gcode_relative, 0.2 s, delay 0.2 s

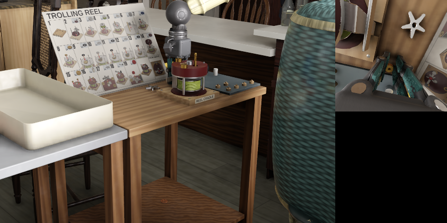R 703 -171 22, 1 1 -100, 100 -9 1, 19. Camera -363 1101 473, 62 -71 -33, -75 -66 1

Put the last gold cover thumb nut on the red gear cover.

G91 G1 X0.2 Y4.4 Z-0.5 A0.0 B0.0 C0.0 S11.9
